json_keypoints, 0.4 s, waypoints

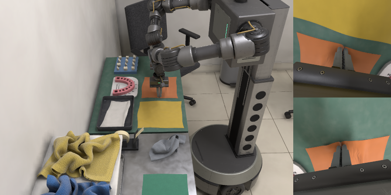R 420 -237 14, 0 0 -100, -99 15 0, 2. L 452 -47 14, 0 0 -100, 99 -15 0, 3. Base. Camera 673 1298 1096, -8 -77 -63, -99 14 -5
{"right": {"points": [420.3, -236.8, 133.5, 431.4, -238.6, 13.5, 409.2, -235.2, 13.5]}, "left": {"points": [452.0, -48.0, 133.5, 464.0, -49.2, 13.5, 440.9, -45.7, 13.5]}, "base": [0.0, 0.0, 0.000]}

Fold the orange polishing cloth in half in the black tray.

{"right": {"points": [419.4, -237.2, 130.3, 437.5, -240.1, 10.3, 401.5, -234.5, 10.3]}, "left": {"points": [452.3, -48.0, 130.3, 465.5, -49.5, 10.3, 439.8, -45.6, 10.3]}}
